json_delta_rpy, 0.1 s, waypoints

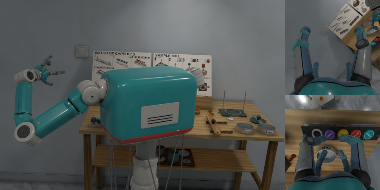R 421 -30 109, 0 2 -100, 94 35 1, 46, tips 0 -30 123, 30 0 123, 0 30 124, -29 0 123. L 415 375 384, 72 -69 -7, -69 -72 2, 126, tips 0 73 123, 73 0 123, 0 -73 123, -73 0 123. Base. Camera -1316 671 844, 85 -41 -32, -43 -90 4

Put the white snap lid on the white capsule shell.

{"right": {"position": {"x": -6.5, "y": -27.9, "z": 5.6}, "rotation": {"roll": -0.5, "pitch": 0.0, "yaw": 0.5}, "thumb": {"thumb_x": 0.0, "thumb_y": 0.3, "thumb_z": 0.0}, "index": {"index_x": 0.1, "index_y": 0.0, "index_z": -0.1}, "middle": {"middle_x": 0.0, "middle_y": -0.8, "middle_z": -0.8}, "ring": {"ring_x": 0.4, "ring_y": 0.0, "ring_z": 0.0}}, "left": {"position": {"x": -0.7, "y": -0.2, "z": 0.3}, "rotation": {"roll": 0.0, "pitch": 0.0, "yaw": -0.8}}}
